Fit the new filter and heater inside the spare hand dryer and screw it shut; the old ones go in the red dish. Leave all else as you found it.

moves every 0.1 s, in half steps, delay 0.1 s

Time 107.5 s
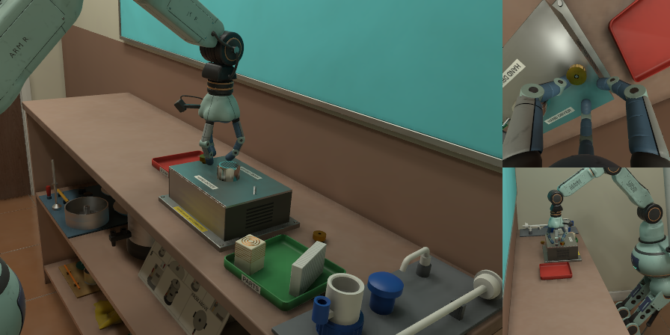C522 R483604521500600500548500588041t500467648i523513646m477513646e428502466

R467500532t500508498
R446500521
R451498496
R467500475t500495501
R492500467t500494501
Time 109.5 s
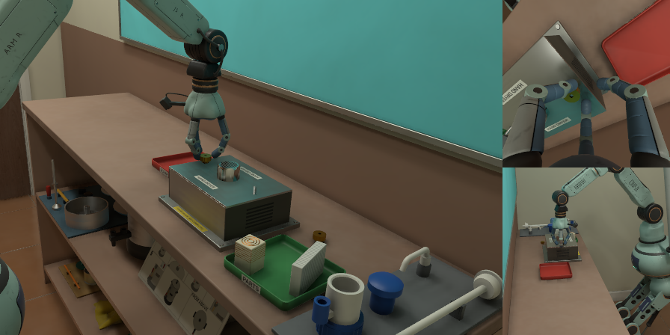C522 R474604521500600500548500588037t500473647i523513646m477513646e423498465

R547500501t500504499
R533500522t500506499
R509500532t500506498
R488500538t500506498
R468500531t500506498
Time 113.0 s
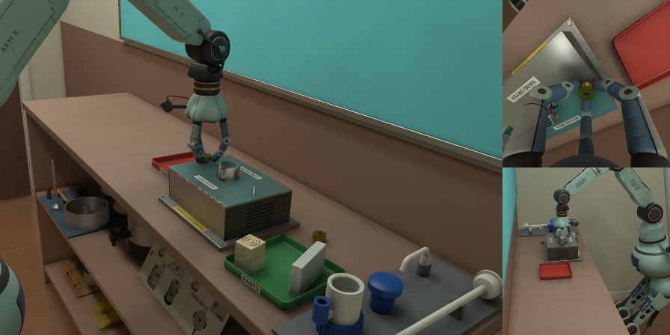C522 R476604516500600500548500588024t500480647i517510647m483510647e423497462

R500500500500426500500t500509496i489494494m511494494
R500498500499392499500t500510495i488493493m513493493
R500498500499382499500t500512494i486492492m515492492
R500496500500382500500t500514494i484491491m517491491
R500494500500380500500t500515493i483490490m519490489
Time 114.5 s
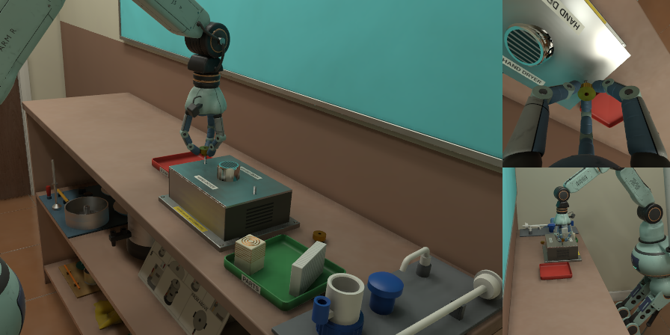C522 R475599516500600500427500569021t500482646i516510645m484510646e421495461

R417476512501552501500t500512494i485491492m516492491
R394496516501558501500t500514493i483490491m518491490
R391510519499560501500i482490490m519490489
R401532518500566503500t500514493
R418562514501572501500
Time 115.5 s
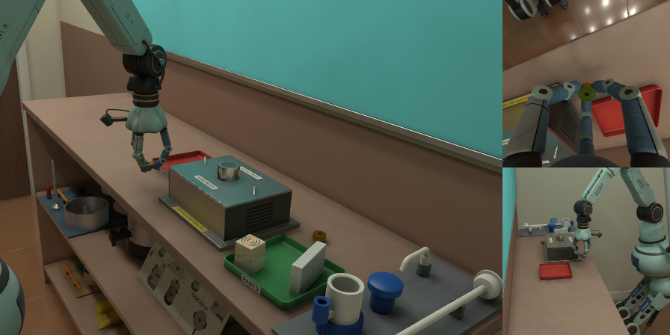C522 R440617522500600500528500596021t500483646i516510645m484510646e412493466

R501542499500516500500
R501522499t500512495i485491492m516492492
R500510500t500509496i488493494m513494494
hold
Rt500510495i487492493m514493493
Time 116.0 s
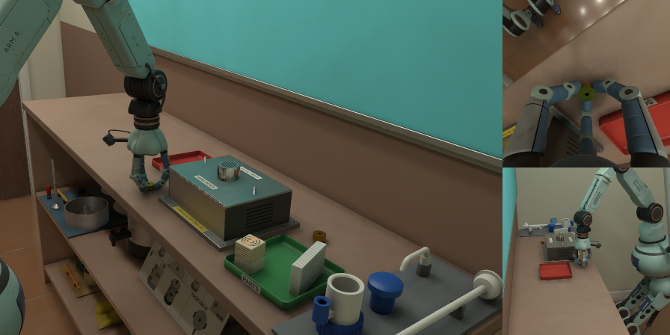C522 R440628522500600500543500590021t500483646i516510645m484510646e415498472

Rt500509496i488493494m513493494
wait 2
Rt500505498i494496497m507497497
Rt500500499i500499500m501500500
Rt500498500i502501500m498501500
Rt500496500i503502500m496502500
Rt500493500i506504500m494503500
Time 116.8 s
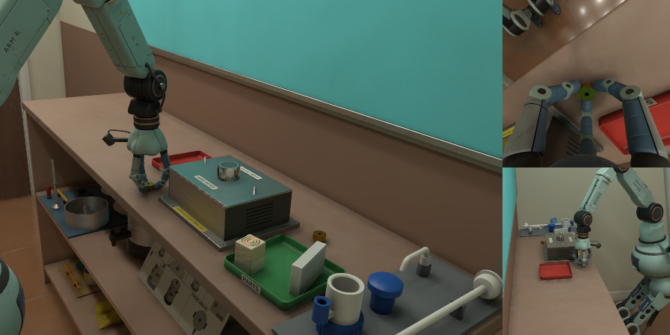C522 R440628522500600500543500591025t500481646i518511646m482511646e415498471

Rt500492500i506503500m494503500
Rt500495501i504502501
hold
R500486500
R500464500
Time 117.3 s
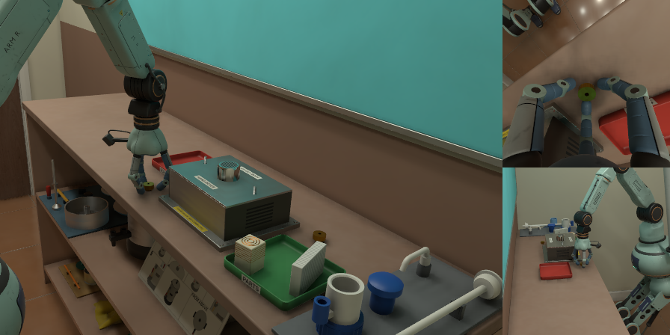C522 R440627522500600500543500591039t500473647i524514646m476514646e415498471

R499436499500502500500
R499414499500504500500
R501400499500506500500
R504396496500508500500
R516402491500508500500
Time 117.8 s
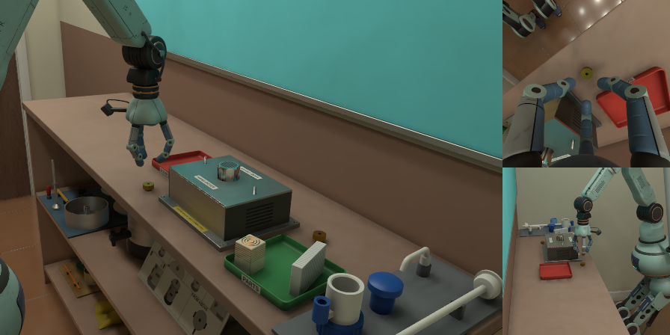C522 R441607522500600500546500589039t500473647i524514647m476514646e410491462

R532408482500508500500
R553426472499508501500t500490500i509504500m492505501
R572450463499508501500
R586472458500508500500m493504500
R592488456500508500500i503502500
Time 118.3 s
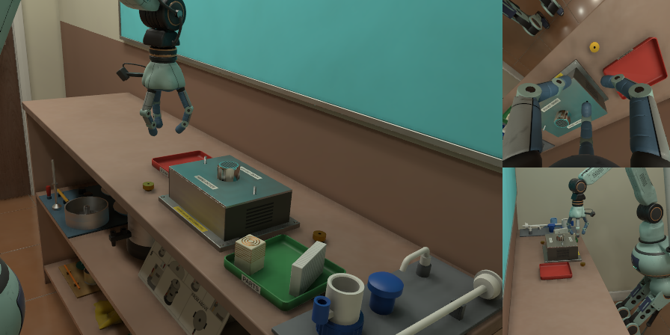C522 R454587515500600501552500585055t500464647i531517647m470518647e407486452

R592498453499506499500t500499500
R592502453499506499500
R591500454499508499500
R594500452499508499500
R582512460499506499500
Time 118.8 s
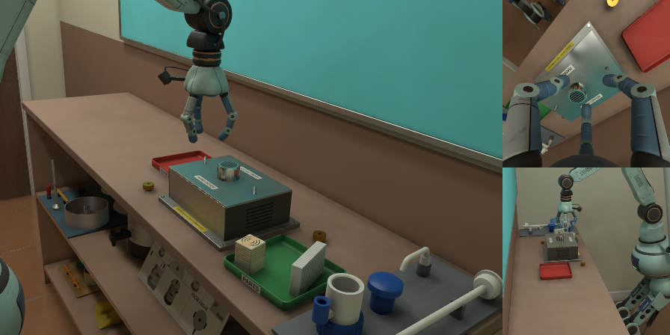C522 R479586502500600500558500582058t500463647i532518647m468519646e416488451

R560532471499506499500
R536540484
R513534494
R501522499
hold
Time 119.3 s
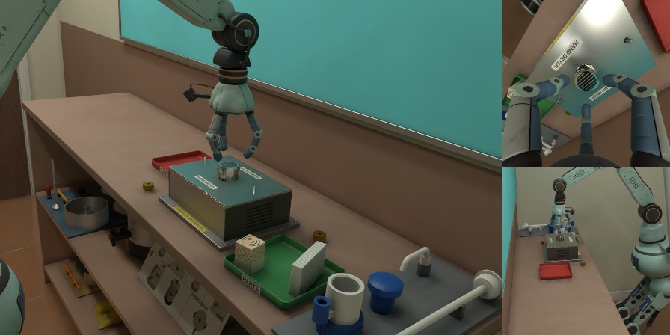C522 R490594497500600500561500580058t500463647i532519647m468519646e424493453

R500502500
hold
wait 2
R499522501
R499542501
R500548503
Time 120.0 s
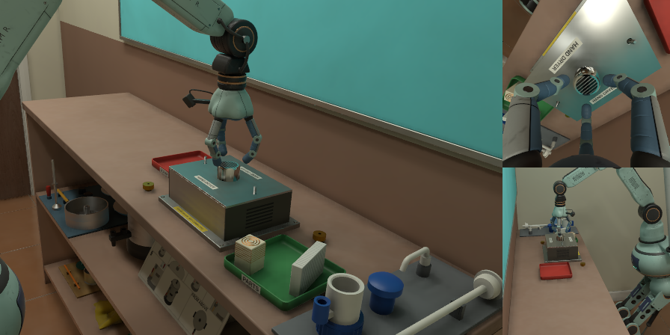C522 R490597497500600500561500580058t500463647i532519647m468519646e425494453

R500544500
R500528500
hold
hold
Rt500506500i495497500m505497500
Rt500512500i490494500m510494500
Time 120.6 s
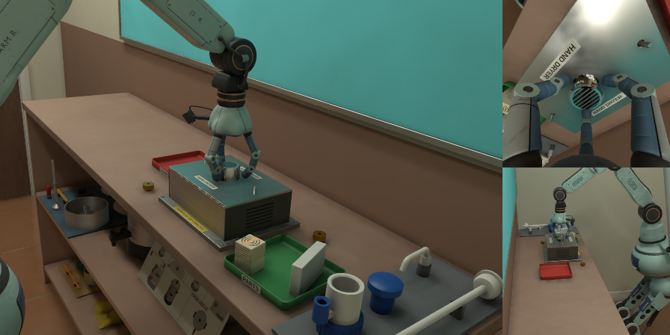C522 R490605497500600500561500580058t500463647i532519647m468519646e428496455

Rt500503499i496498499m503498499
Rt500511496i486492495m513492495
Rt500520491i476486487m525485487
Rt500527488i468482481m532481481
R500496500m531481482
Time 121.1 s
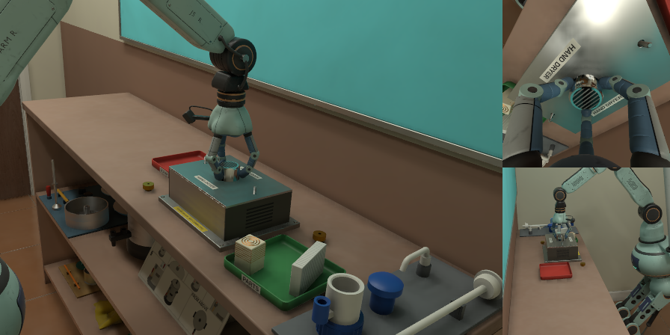C522 R490605497500600500561500580043t500470646i525514646m474516646e428496455

R500480500i470483482
R500460500
R499442499
R499426499
R499406499
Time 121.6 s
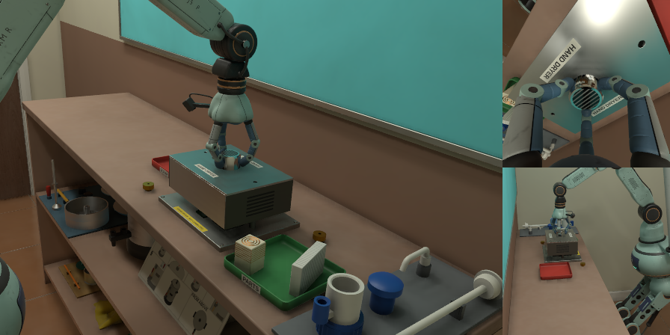C522 R490596497500600500561500580043t500471646i525514646m474516646e426494454

R497394503
R482400516
R464418535
R443452556
R426480574501500501500
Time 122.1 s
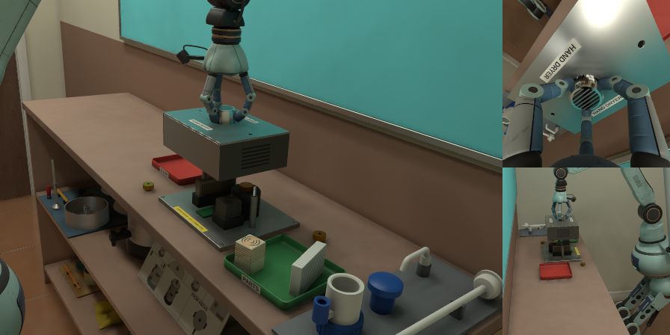C522 R485573502500600500561500580043t500471646i525515646m474516646e418489450

R419496580
R420498582
R419498580
R419498580
R419496580
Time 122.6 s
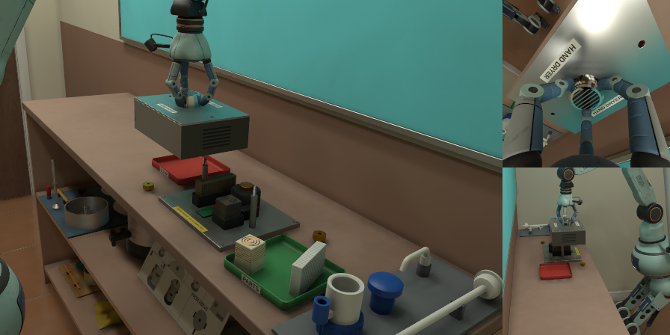C522 R463572524500600500561500580043t500471646i525514646m474516646e412489455

R420496582
R419496580
R420496579
R419496580
R420496582
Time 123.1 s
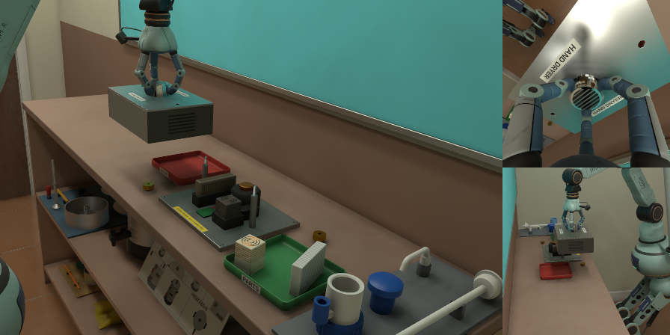C522 R441572546500600500561500580043t500471646i525514646m474516646e408492466

R420496582i471482483m530480482
R419496580
R420496579
R422496578
R422504578
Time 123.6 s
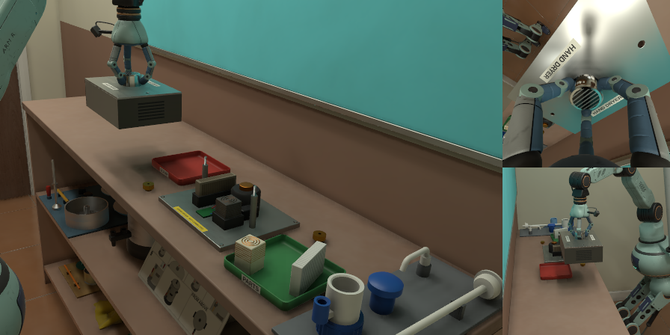C522 R420572568500600499561500580043t500471646i525514646m474515646e402501481

R423518576
R434546567
R447574552
R468594531
R486602515
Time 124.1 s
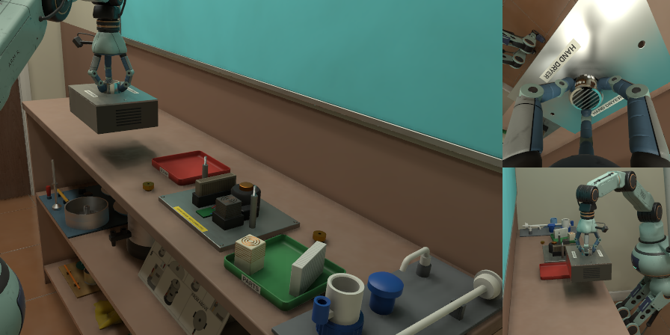C522 R402585586500600499560500580043t500471646i525514646m474515646e395516498

R498596504
R501580499
R501552499
R501530499
R501510499
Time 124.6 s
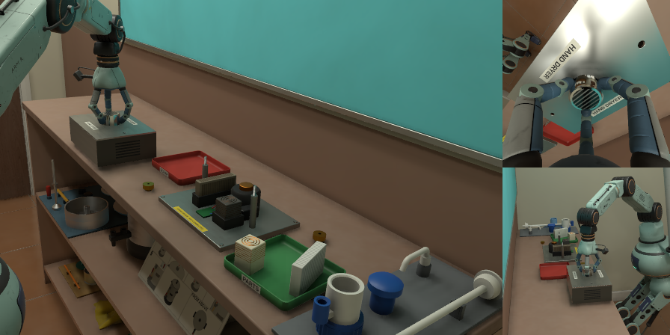C522 R401607587500600500561500580043t500471646i525514646m474515646e395522502

R501500499
R499496499
hold
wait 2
R500498500t500513495i484491493m516489493
Rt500501500i499500500m501500500
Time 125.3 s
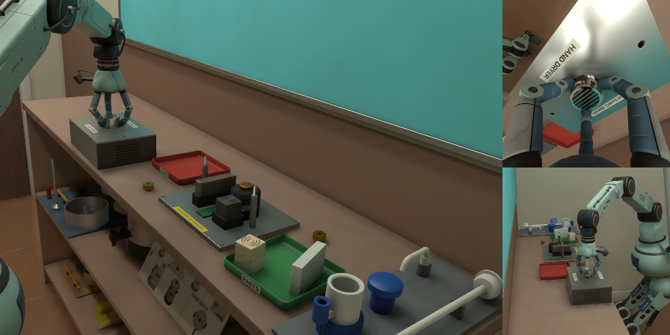C522 R401608586500600500561500580043t500471646i525514646m474515646e395523502

Rt500498500i502501500m498501500
Rt500496500i503502500m497502500
Rt500495500i505503500m496502500
Rt500494500i506503500m495502500
Rt500497500i504502500m497501500
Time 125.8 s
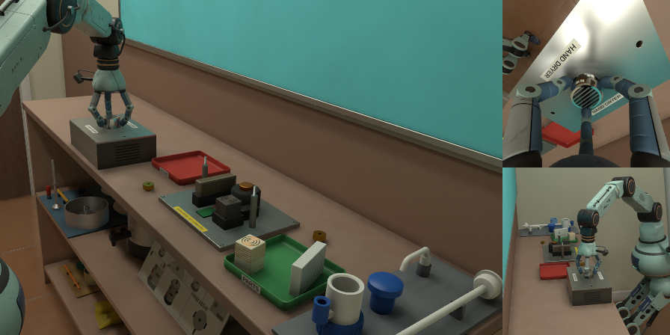C522 R401607587500600500560500580051t500466646i528516646m470517646e395523502

Rt500498500
R501486499
R501462499
R509442489500492500500
R526434475500480500500
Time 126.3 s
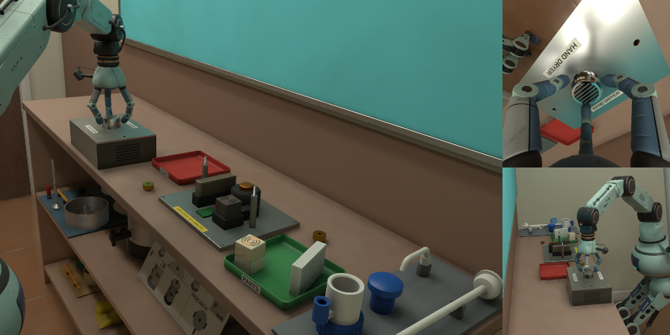C522 R401604586500600500560500580059t500463646i532518646m468518646e395522501

R547446456500472500500t500502500i497498500m503499500
R565476437500468500500t500511497i486492496m514492496
R578496425500468500500t500503499i495497499m505498499
R581500423499468499500t500513497i484491495m516491495
R580500424499468499500t500497502i505503502m495503502
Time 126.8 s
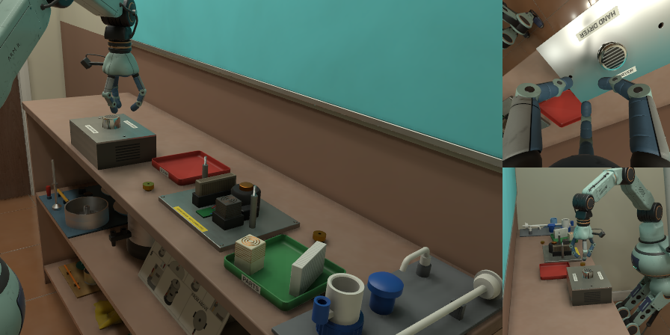C522 R415594573500600501539499592041t500469645i524514644m476514644e401508489

R578502422497468500500
R578500422497470500500m491505503
R578500425499470499500
R580500424499468499500
R581502423499468499500
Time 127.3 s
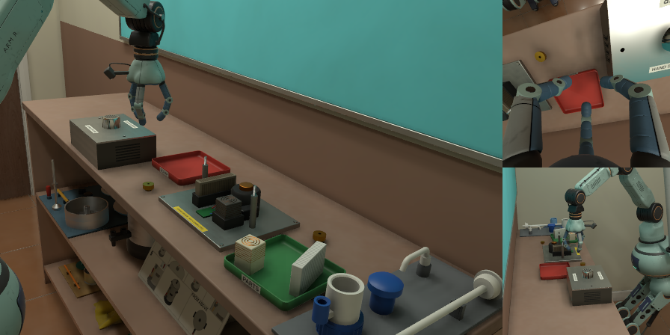C522 R436594552500600500511500599050t500467646i528516646m472516646e409498476

R580500424500468500500
R580500424499468499500
R580500424499468499500
R577500424499468499500
R578500425499470499500
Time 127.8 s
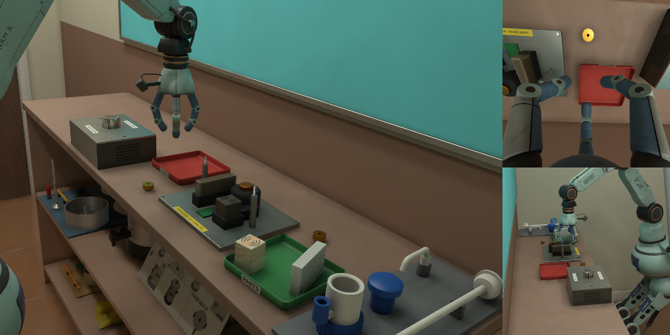C522 R458594531499600501480499598050t500467646i529516646m471517646e415494465

R580500424499468499500
R577512427499466499500
R568532435499464499500
R551548452499466499500
R527552476499474499500
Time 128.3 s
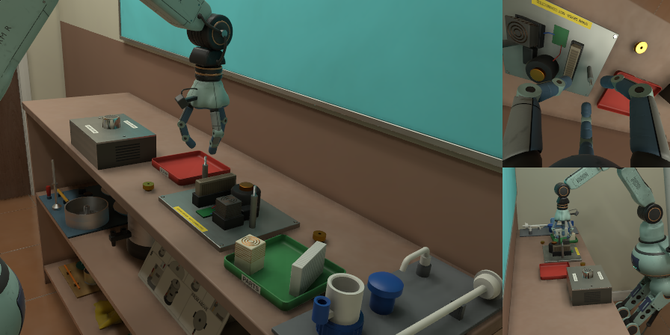C522 R478597511499600501451499587050t500467646i529516646m471517646e421494458

R509542492499484499500
R501520499
hold
hold
hold
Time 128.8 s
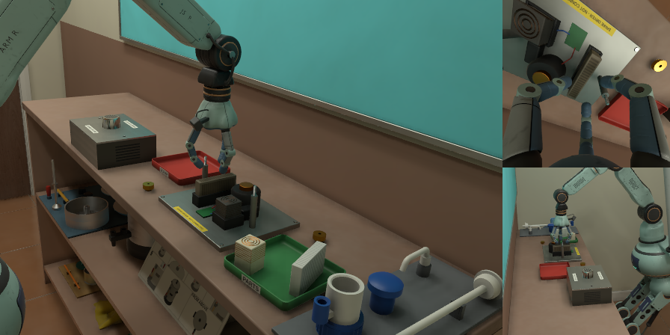C522 R482605508500600500440500580050t500466646i529516646m471517646e425496459

hold
hold
R500502500
hold
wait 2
R499514499
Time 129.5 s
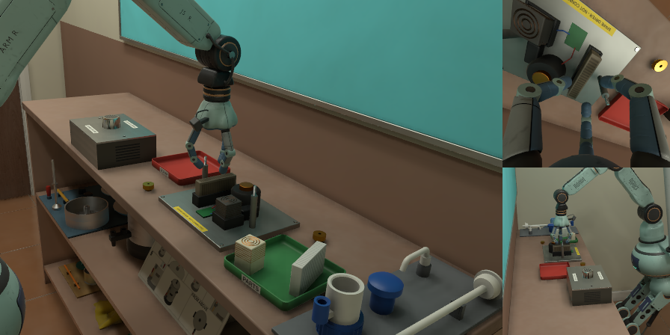C522 R482605508500600500440500580050t500466646i529516646m471517646e425497459

R500530497
R501536499
R503534500
R500534500
R500530500
